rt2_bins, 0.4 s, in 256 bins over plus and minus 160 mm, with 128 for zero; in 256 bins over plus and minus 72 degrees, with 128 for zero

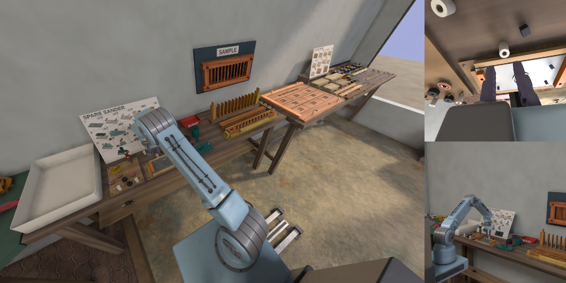R 674 144 47, 0 0 -100, 1 -100 0, 26. Base. Camera 10 141 688, 61 -38 -70, -53 -85 0

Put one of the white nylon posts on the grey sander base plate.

0 135 123 122 128 128 128 164 128 128 128
